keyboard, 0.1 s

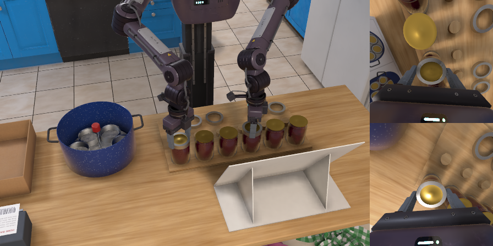R -47 1001 1064, 0 100 0, 69 0 73, 74. L 221 1000 1120, 0 100 0, 11 0 99, 75. Base. Camera 1115, -2 66 75, 100 3 0

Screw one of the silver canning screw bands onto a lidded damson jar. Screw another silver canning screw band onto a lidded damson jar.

R> z10 L> z9
